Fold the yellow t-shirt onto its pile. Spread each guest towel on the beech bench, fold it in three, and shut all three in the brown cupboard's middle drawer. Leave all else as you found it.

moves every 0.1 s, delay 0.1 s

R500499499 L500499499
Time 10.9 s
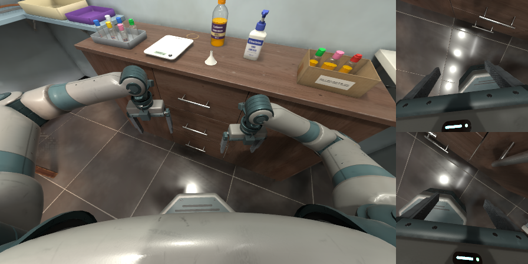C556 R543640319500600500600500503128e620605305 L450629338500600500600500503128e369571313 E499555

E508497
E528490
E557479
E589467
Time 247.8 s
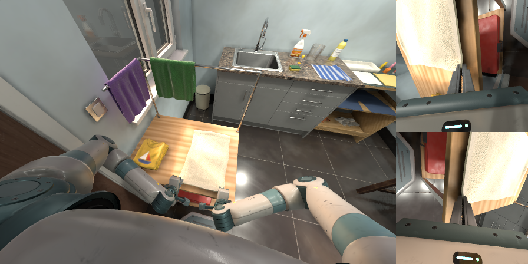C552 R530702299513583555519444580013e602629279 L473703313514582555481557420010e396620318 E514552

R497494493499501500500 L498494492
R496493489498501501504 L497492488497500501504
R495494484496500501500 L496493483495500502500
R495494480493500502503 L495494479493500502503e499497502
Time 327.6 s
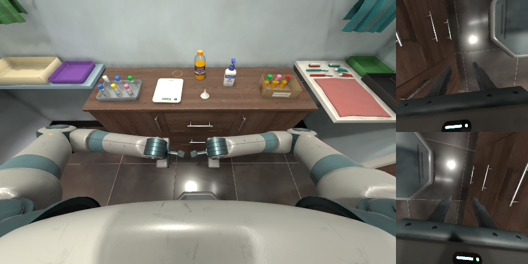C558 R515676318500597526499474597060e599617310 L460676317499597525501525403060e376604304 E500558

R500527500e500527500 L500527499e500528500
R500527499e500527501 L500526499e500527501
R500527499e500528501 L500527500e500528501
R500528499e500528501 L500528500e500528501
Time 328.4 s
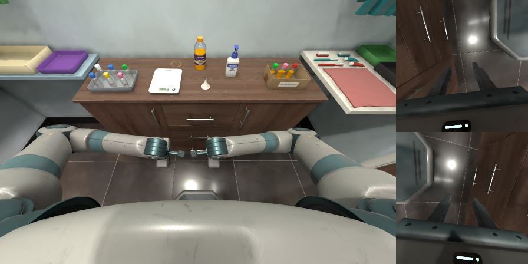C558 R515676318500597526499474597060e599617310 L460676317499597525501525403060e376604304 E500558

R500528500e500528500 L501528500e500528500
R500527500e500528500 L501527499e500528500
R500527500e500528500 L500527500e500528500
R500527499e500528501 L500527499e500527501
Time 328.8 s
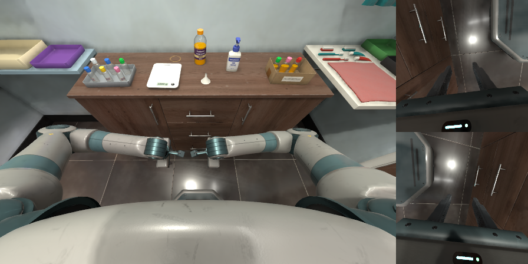C558 R515676318500597526499474597060e599617310 L460676317499597525501525403060e376604304 E500558

R500527499e500528501 L500527499e500528501
R500526499e500528501 L500526499e500528501
R500524499e500527502 L500524499e500527501
R500521500e500525502 L500521500e500524502
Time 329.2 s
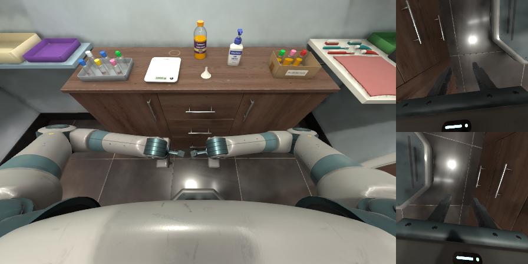C558 R515675318500597526499474597060e599615310 L460675317499597525501525403060e376603304 E500558

R500517500e500520502 L500516500e500519502
R500512500e500514501 L500512500e500514501
hold
L500504499
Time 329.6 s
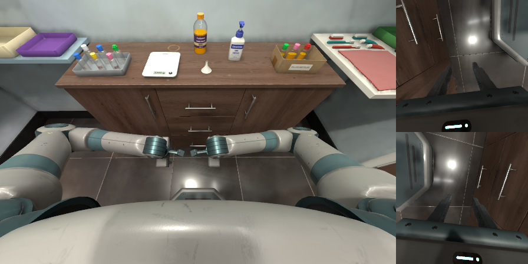C558 R515674318500597526499474597060e598616310 L460674317499597525501525403060e376603304 E500558

hold
R501501499
hold
hold
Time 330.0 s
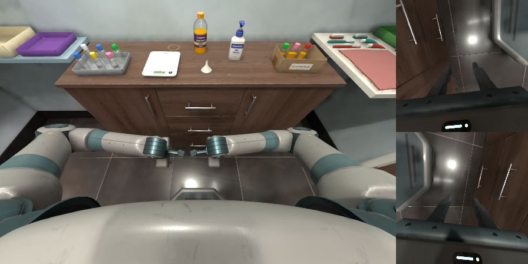C558 R515674318500597526499474597060e599616310 L460674317499597525501525403060e376603304 E500558

hold
R497500506502500500500
R493501514505500500497
R489502525509500500500
R485504534512500500500
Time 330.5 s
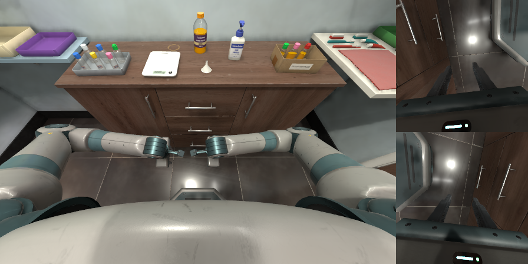C558 R514674319500596527499473596060e598616311 L460674317499597525501525403060e376603304 E500558

R483506542515500501500
R481508546517500501500
R483510548518499500500
R483512549519499500492 L501499500
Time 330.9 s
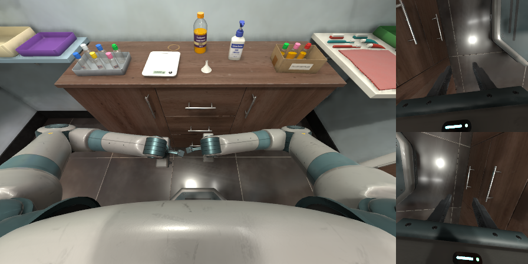C558 R509677333500590543500457590057e592617313 L460674317499597525501525403060e376603304 E500558

R485514548519499500500e486503504
R487515547519500501500
R490516546519500501500
R492517545518500501497
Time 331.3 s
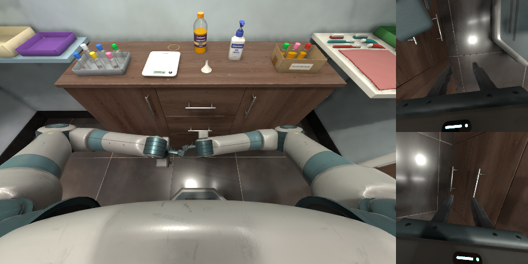C558 R504681347500582558499442582050e588618314 L460674317499597525501525403060e376603304 E500558

R495520543516499501500
R497521541514499501500
R499522537e491504500
R500522531e491502501
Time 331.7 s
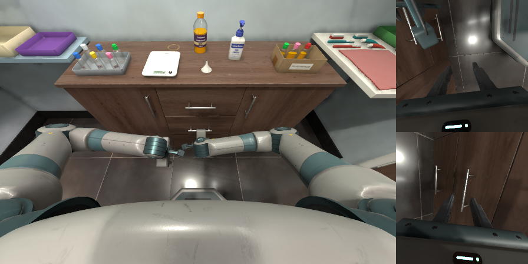C558 R502687361500570571500429570047e585620313 L460674317499597525501525403060e376603304 E500558

R500519523e492501502
R500515516
R500509509
hold
